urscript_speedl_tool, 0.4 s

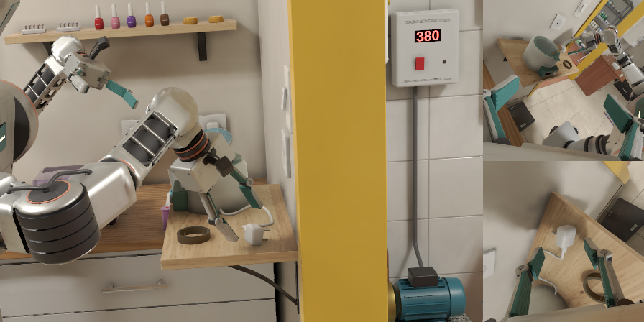R -27 471 1357, 42 85 33, -58 53 -61, 73. L -339 305 1827, 52 35 -77, -66 -40 -63, 144. Camera 527, -2 26 97, 100 6 0

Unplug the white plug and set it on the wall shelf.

speedl(in_tool([-0.017, -0.015, -0.163, -0.05, 0.20, -0.33]), a=5) # right
rq_move(117) # right
speedl(in_tool([0.000, 0.000, 0.000, 0.00, 0.00, 0.00]), a=5) # left
rq_move(0) # left
